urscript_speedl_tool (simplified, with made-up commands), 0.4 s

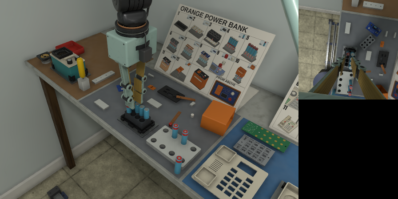R -42 534 650, 0 100 1, 69 -1 73, 26. Camera 643, 1 64 77, 100 -1 0

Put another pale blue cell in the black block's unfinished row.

speedl(in_tool([-0.237, 0.055, -0.002, 0.00, 0.00, 0.00]), a=5)
rq_move(217)
